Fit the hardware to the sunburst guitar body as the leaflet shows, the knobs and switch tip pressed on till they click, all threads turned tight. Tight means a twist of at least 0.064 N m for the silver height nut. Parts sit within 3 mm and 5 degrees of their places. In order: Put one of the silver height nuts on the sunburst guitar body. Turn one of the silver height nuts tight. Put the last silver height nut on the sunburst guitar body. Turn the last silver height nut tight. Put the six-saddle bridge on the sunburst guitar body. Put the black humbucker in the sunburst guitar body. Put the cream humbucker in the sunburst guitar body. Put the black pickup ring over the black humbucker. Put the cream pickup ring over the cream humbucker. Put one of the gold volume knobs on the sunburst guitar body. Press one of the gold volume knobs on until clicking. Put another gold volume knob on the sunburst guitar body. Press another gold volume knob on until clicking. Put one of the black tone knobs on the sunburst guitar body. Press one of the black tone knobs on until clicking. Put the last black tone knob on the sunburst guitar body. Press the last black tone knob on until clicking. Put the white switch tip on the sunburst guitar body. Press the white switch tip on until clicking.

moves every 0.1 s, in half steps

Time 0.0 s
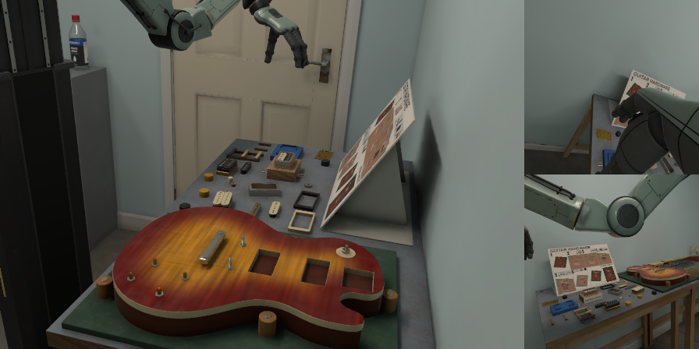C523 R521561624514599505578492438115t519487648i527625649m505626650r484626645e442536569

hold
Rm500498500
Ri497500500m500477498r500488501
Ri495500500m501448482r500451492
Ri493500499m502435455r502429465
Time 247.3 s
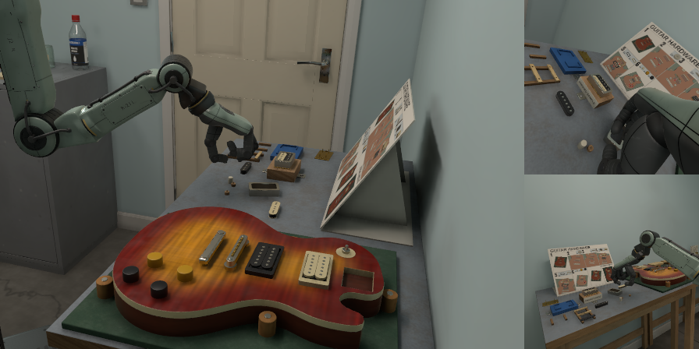C523 R486608520505600500598495521009t522536628i524576630m508552589r486548580e377590510

R492540536499488512500
R496530519
R500520510500498503500
hold
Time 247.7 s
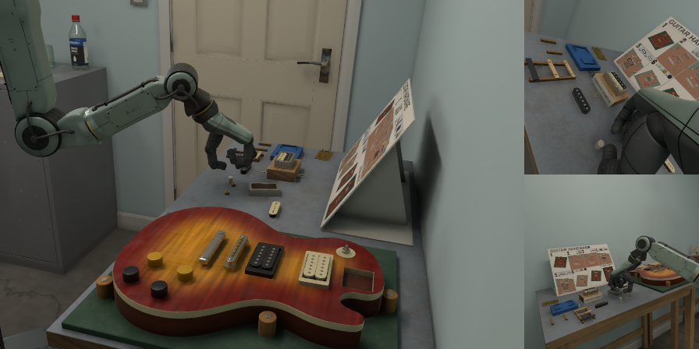C523 R485615526499600499596501526010t522536629i524576630m508552589r486548580e378590510

R500502500
hold
hold
R500512503
R500526503
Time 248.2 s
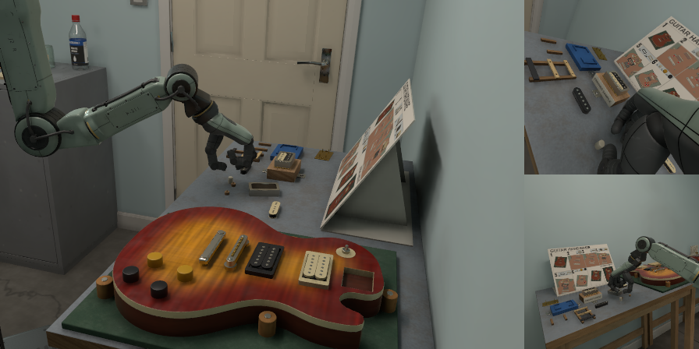C523 R485616526499600500596501526010t522536629i524576630m508552589r486548580e377590510

R500532503
R501532506
R500526503
R500516500
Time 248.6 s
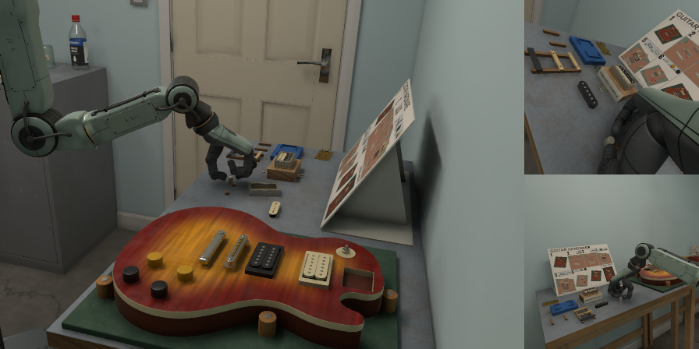C523 R485623526499600500596501526010t522536629i524576630m508552589r486548580e376590510

R500508500
hold
hold
Rt500502500i500499500
Rt500505500i500496500
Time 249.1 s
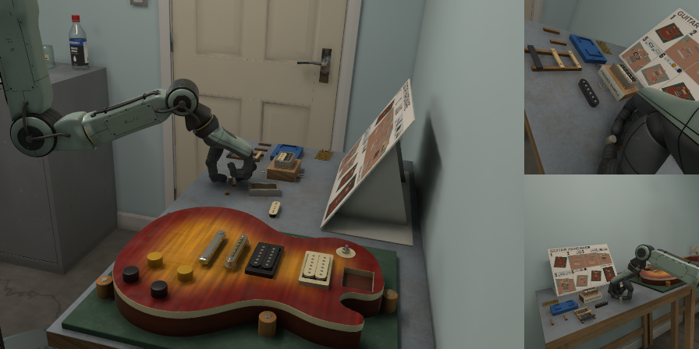C523 R485624526499600500596501526009t522536629i524576630m508552589r486548580e375590510

hold
Ri501495500
Ri501495500
Rt500501500
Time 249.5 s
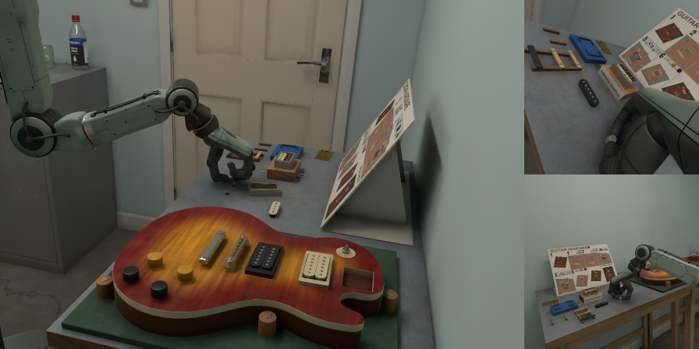C523 R485624526499600500596501526002t522540629i525570631m508552589r486548580e375590510

Rt500502500i500495500
Rt500500499i500499499
Rt500503498i500497498m500500498r500501497
Rt501506497i501495497m500500496r500500496
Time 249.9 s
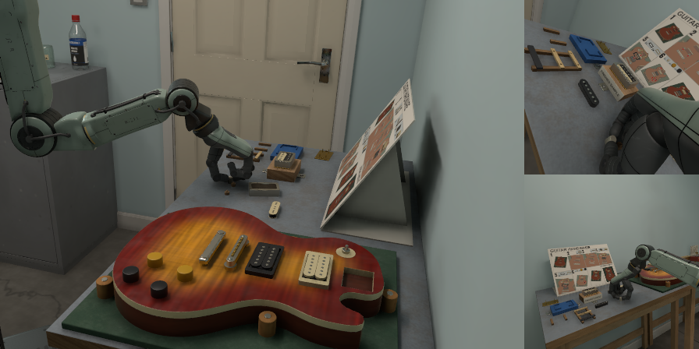C523 R485624526499600500596501526001t522541628i524569630m508552588r486548578e375590510

Rt501506497i501495497
Rt501507497i501494497m500500496r500500496
Rm500500496
Rt501506498m500500496r500500497
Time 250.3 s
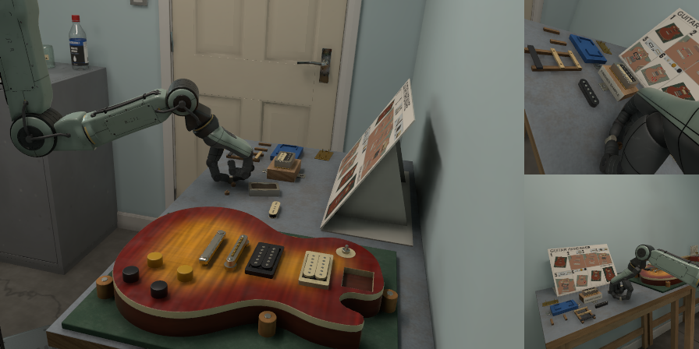C523 R485624526499600500596501526000t522542627i525568630m508552583r486549574e375590510

Rm500500496r500501497
R500498500m500500496r500501497
R500490497
R500480493501500498500i501493497m500500497r500501497
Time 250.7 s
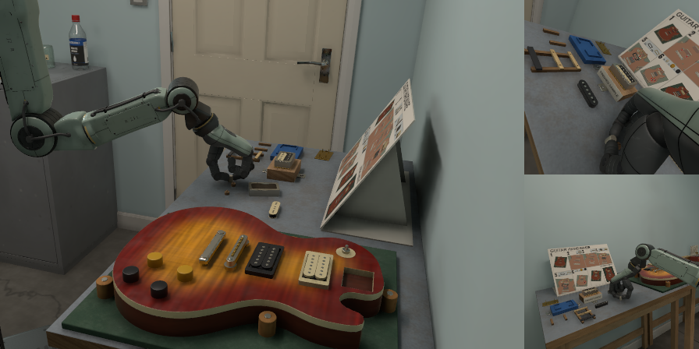C523 R485623526500600500596500526000t522542628i525568630m508553578r486549571e375590510

R504466481502502494500
R511454464501504488500m500501498r500501498
R522450442499506480500r500501498
R533450423500510473500
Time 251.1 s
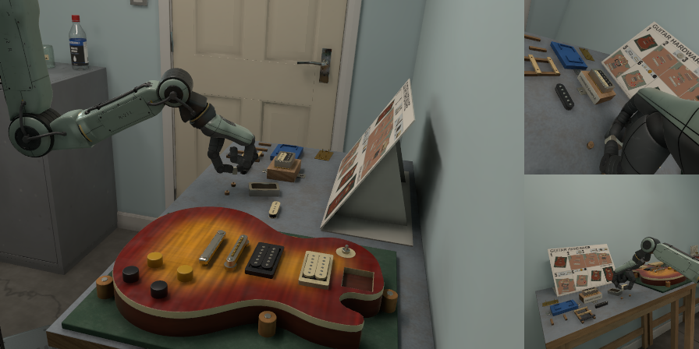C523 R489614518509600500597491524000t522542628i525568630m508553576r486551568e375590510

R542456410500514468500
R548464402498516469500
R554472396497516473500
R559476392495518479500
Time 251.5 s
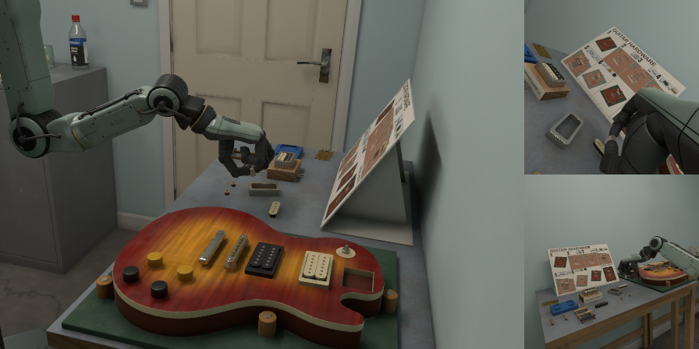C523 R501605493532595497594468512000t522542628i525568630m508553576r486551567e376590508

R562480392496520488500
R565482391497522493500
R566486390498522496500
R568490391500520497500
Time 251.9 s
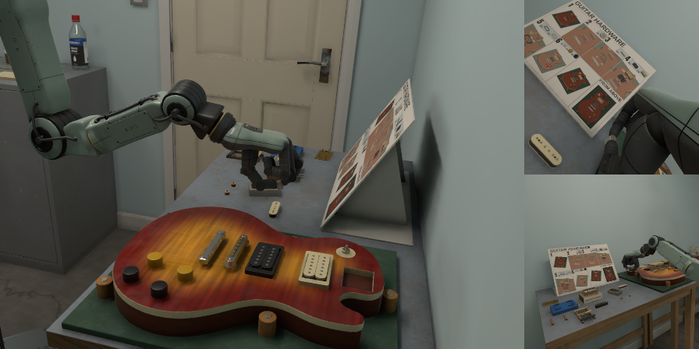C523 R516601469536593491593464498000t522542628i525568630m508553576r486551567e390588502

R569490392502520504500
R568492394503520510500
R562494402506516516500
R558496411508514523500
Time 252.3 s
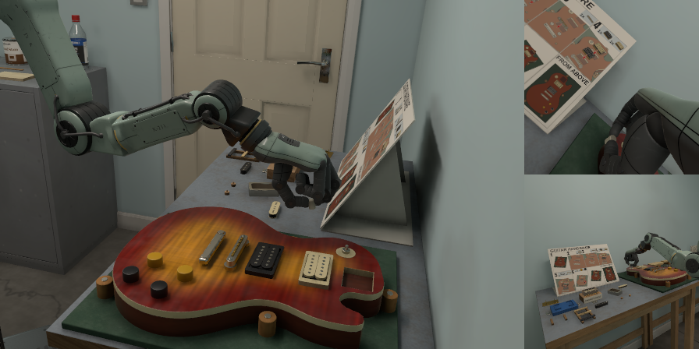C523 R528600448528596490595471485000t522542628i525568630m508553576r486551567e409580490

R554496421508512523500
R547498430509510521500
R542502437508508520500
R535510447506506516500
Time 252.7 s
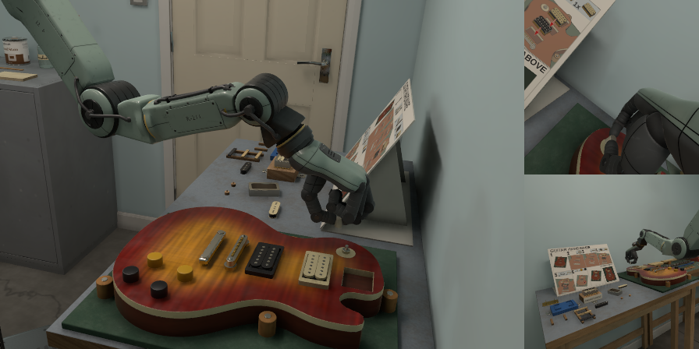C523 R538601430509600497597491476000t522542628i525568630m508553576r486551567e428565477

R528516461504504512500
R515516479503502507500
R506514495
R502508501
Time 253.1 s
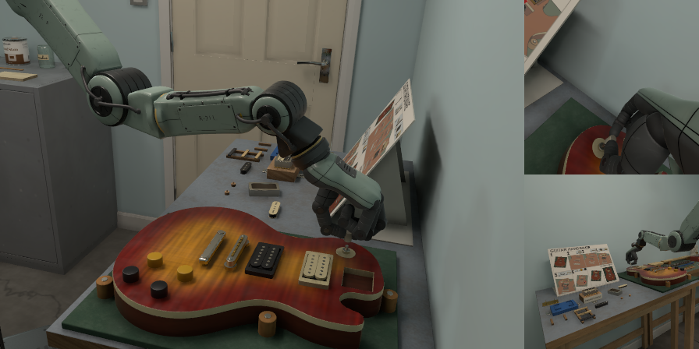C523 R541604426504600499597496475000t522542628i525568630m508553576r486551567e434557472

hold
hold
hold
R499506502
R497510500499500502500
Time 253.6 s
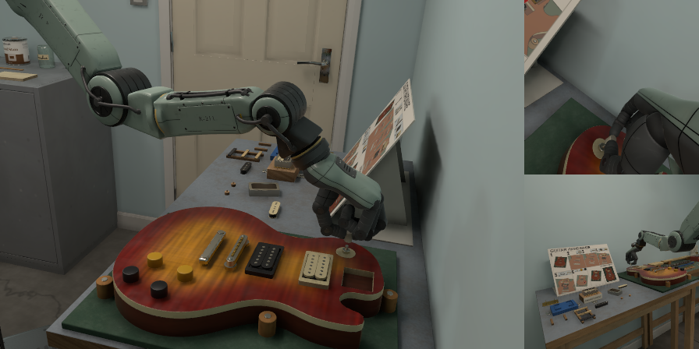C523 R541604426505600498597495475000t522542628i525568630m508553576r486551567e434557473

R497510500
R500508500
R500508500
R500504500
